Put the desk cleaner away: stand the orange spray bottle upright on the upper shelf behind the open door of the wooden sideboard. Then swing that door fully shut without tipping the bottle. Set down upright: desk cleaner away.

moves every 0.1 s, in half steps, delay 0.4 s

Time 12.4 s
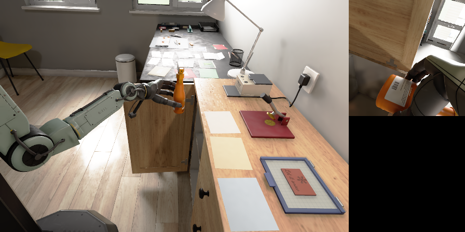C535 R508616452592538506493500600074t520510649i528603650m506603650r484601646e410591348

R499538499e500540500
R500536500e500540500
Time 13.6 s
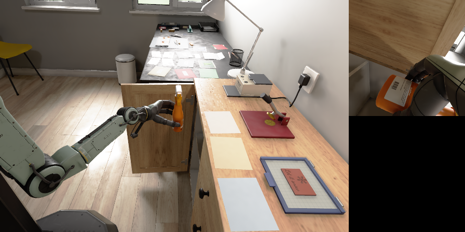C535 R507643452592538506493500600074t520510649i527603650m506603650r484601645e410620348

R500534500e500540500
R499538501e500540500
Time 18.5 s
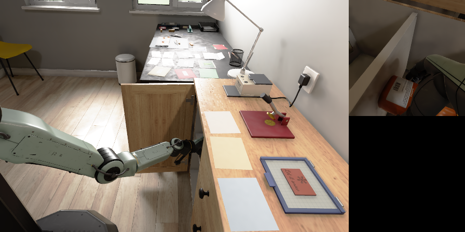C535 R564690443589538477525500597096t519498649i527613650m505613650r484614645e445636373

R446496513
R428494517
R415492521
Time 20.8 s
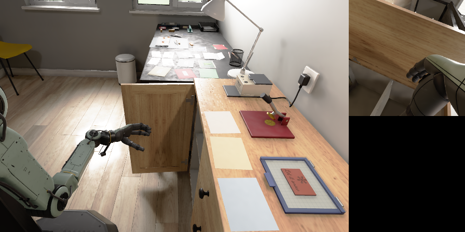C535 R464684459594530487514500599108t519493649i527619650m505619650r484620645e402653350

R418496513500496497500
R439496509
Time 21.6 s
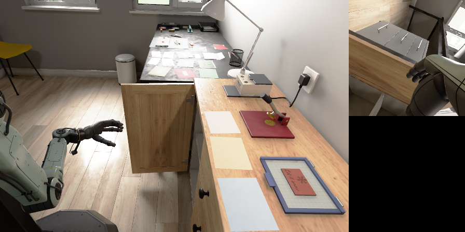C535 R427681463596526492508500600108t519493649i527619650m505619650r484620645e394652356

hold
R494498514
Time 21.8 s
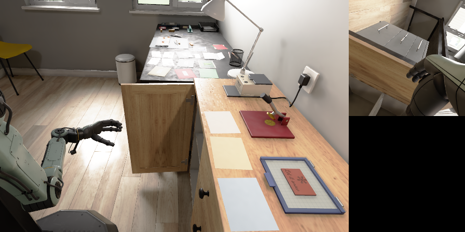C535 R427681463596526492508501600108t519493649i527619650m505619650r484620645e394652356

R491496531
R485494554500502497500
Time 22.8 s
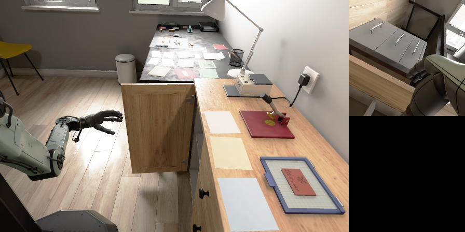C535 R424678486597521485515500599108t519493649i527619650m505619650r484620645e387641384

R534500481500508500500
R519500462500506500500
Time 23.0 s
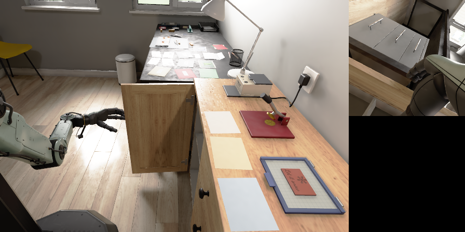C535 R430678489596521480521500598108t519493649i527619650m505619650r484620645e388637390

R511500448
R508500434500502500500
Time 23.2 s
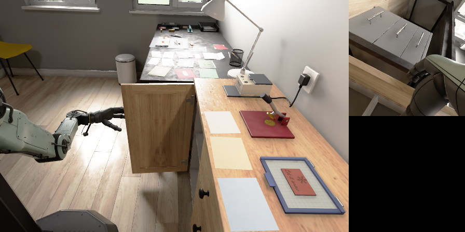C535 R435678489595522476525500597108t519493649i527619650m505619650r484620645e389636393

R512500421500504500500
R517500414500506500500
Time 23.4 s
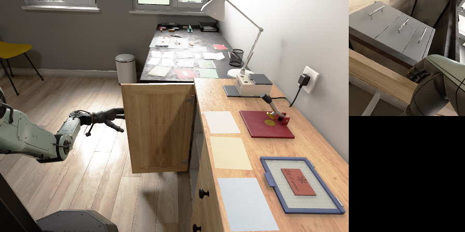C535 R438678485594522472528500596108t519493649i527619650m505619650r484620645e391638390

R521500413499508499500
R527500413500508497500
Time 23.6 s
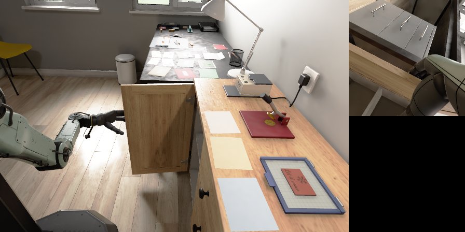C535 R439678478593522472529500596108t519493649i527619650m505621650r484621645e392642382

R534500414500510497500
R538500416499510499500
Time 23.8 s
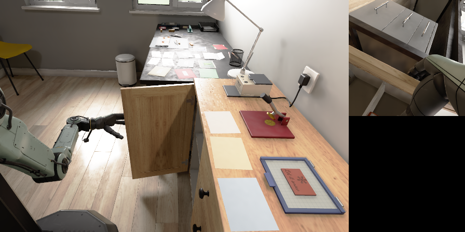C535 R441678469593523471530500595108t519493649i527619650m505620650r484621645e394647373

R541500421500510500500
R546500424500510500500
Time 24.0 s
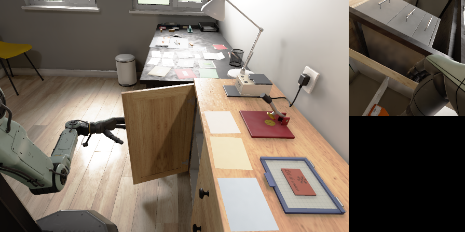C535 R443678461592522469532500595108t519493649i527619650m505620650r484620645e395649368

R552500424499512499500
R556500429499512499500
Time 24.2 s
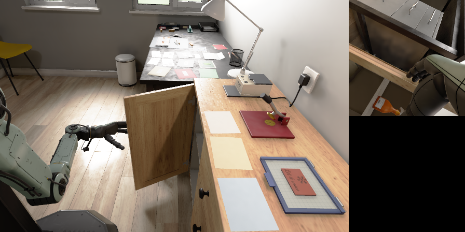C535 R448678449591522465536500593108t519493649i527619650m505620650r484620645e398652356

R562500434499512499500
R566500439500514497500
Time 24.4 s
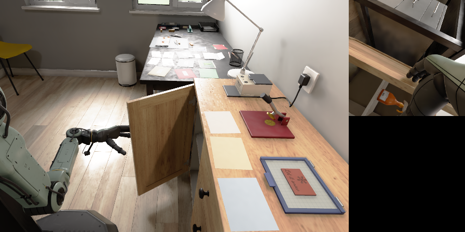C535 R451678443590523463538500592108t519493649i527619650m505620650r484620645e398653352

R569502442501514499500
R573500449500514500500
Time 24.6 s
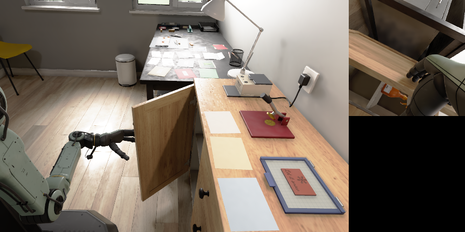C535 R457678434588522459542500591108t519493649i527619650m505620650r484620645e400654346

R577500453499514499500
R581500460499514499500
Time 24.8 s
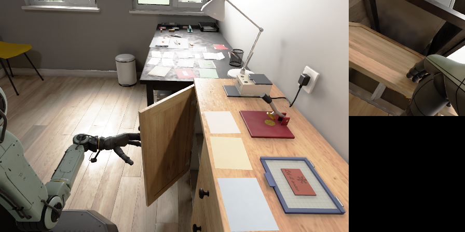C535 R464678427586522455546500589108t519493649i527619650m505620650r484620645e401654341

R585500464500516500500
R588500473500516500500
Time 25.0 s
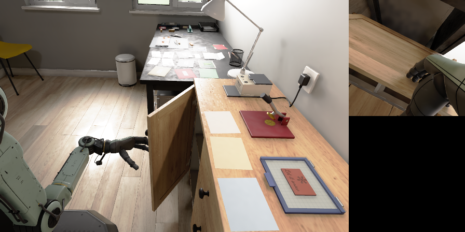C535 R474678419583522449553500585108t519493649i527619650m505620650r484620645e401654337

R587500480500516500500
R582498487500516500500
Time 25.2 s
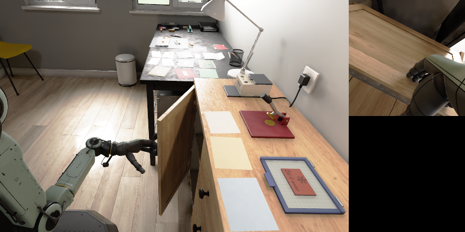C535 R481678415581522445556500583108t519493649i527619650m505620650r484620645e401654337

R574498493501514499500
R564500497501512499500
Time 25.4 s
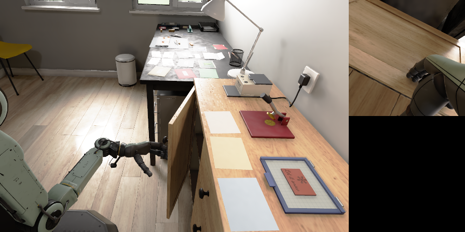C535 R490678411577522440561500579108t519493649i527619650m505620650r484620645e402654339

R557500501500512500500
R545500504500510500500
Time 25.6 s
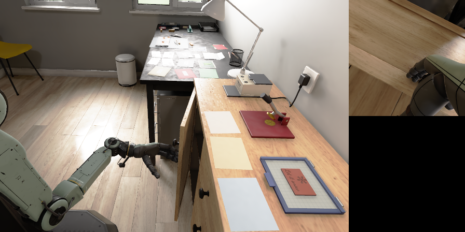C535 R500678409573522435566500575108t519493649i527619650m505620650r484620645e404654343

R533500502500506500500
R517500500
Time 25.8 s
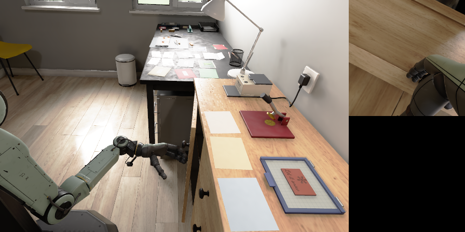C535 R507678407569522431571500571108t519493649i527619650m505620650r484620645e407653348

hold
hold
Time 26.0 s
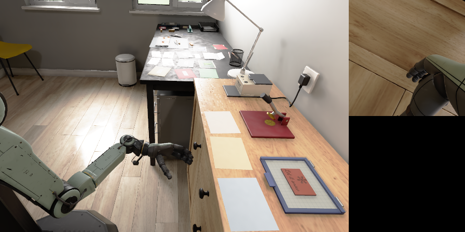C535 R514678407565522427575500567108t519493649i527619650m505620650r484620645e412652354

R499498501500500500500
hold
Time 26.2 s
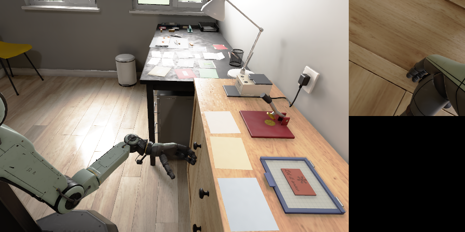C535 R516678407564521426575500566108t519493649i527619650m505620650r484620645e413652355

R499500501t500498500i500502500m500502500r500502500
R487502501t501495499m500505500r500505500
R473504501t501495499i500504500m500506500r500506500
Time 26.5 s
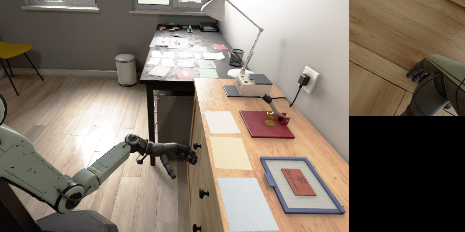C535 R516678407564522427575500566108t519493649i527619650m505620650r484620645e413651356

R453506501i500504499
R438508502
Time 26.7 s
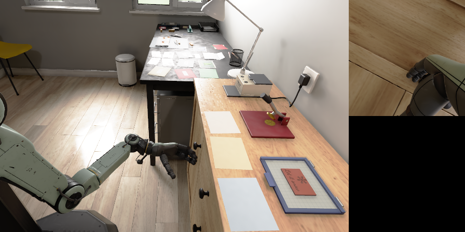C535 R516678407564522427575500566108t519493649i527619650m505620650r484620645e413651356

R432510502
R438510502
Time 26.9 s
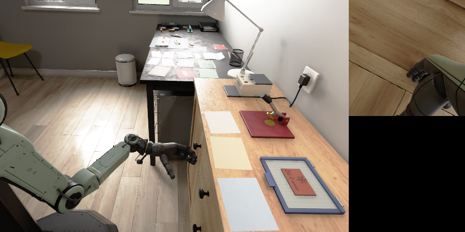C535 R515678408564522427575500566113t519490648i527621650m505622650r484623645e413652355

R453506501
R469504500
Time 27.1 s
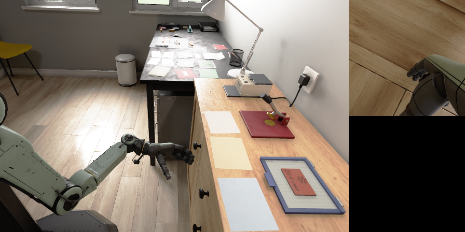C535 R508679408565522427575500566115t520487648i527625649m505626650r484626645e409652353

R483502500
hold
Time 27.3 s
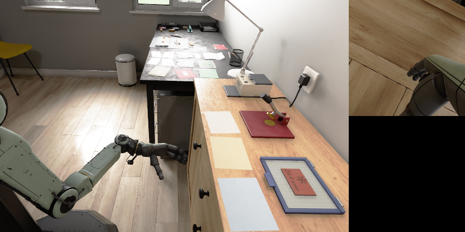C535 R503680408565522427575500566115t520487648i527625649m505626650r484627645e408653351

hold
hold
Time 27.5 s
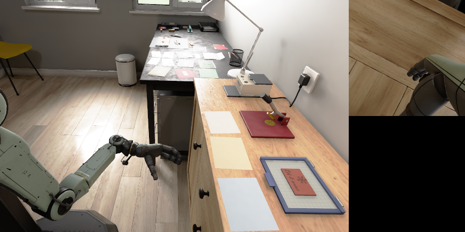C535 R497681408565522427575500566115t520487648i527625649m505626650r484627645e407653350

hold
hold
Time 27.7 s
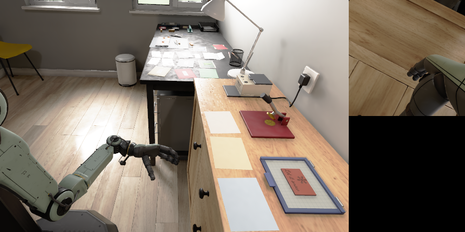C535 R495681408565521427575500566115t520487648i527625649m505626650r484627645e406653349

hold
hold
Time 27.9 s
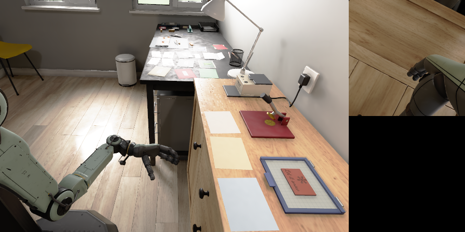C535 R495681408564522427575500566115t520487648i527625649m505626650r484627645e406653350

hold
hold
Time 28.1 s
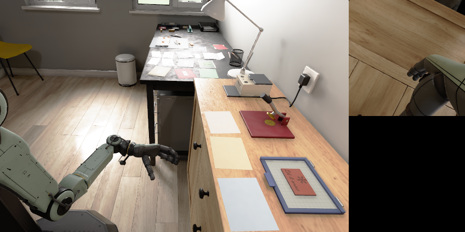C535 R495681408564522427575500566115t520487648i527625649m505626650r484627645e406653350

hold
hold
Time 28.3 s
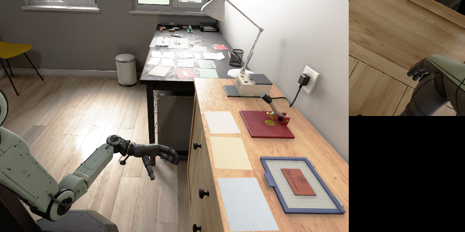C535 R495681408564522427575500566115t520487648i527625649m505626650r484627645e406653350

hold
hold
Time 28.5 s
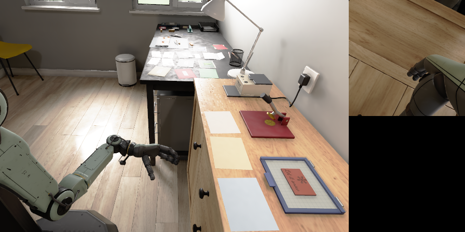C535 R495681408564522427575500566115t520487648i527625649m505626650r484627645e406653350

done
